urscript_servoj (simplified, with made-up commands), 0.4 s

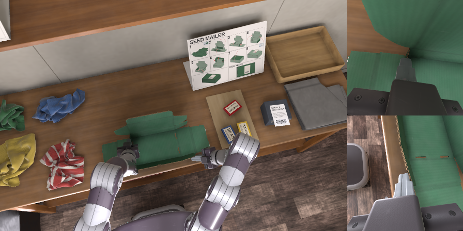R joints 41 54 15 111 -105 -44 -32, 371 -264 39, 31 63 -72, 93 -3 37, 0. L joints -26 31 41 97 28 -34 -8, 510 31 84, 70 -5 -72, -8 -100 -1, 0. Torso joints 708. Base. Camera 95 -93 1390, 36 -9 -93, -24 -97 0
right: servoj([0.7241, 0.9345, 0.2691, 1.9373, -1.8391, -0.7722, -0.5658])
right: rq_move(255)
left: servoj([-0.4593, 0.5419, 0.7153, 1.6940, 0.4883, -0.5993, -0.1369])
left: rq_move(255)
set_torso([0.708])
set_base([0.000, 0.000, 0.0000])

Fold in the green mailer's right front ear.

right: servoj([0.6032, 0.8936, 0.2257, 1.9232, -1.8086, -0.7935, -0.4368])
left: servoj([-0.4577, 0.5564, 0.7145, 1.6828, 0.4874, -0.5923, -0.1378])
set_base([0.000, 0.000, 0.0001])
